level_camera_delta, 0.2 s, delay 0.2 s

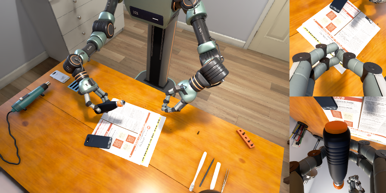R -182 664 465, 56 54 -63, 49 40 78, 29, tips 0 -24 145, 12 22 146, -12 22 146. L 98 591 422, -61 79 -7, -32 -17 93, 0, tips 0 5 145, 12 -8 147, -12 -2 144. Camera 799, 2 78 62, 100 -2 0

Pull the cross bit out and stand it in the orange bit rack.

R500500500500500500485t500528487i500478491m500476490 L573523500508476478501t500490496i500516493m500504498
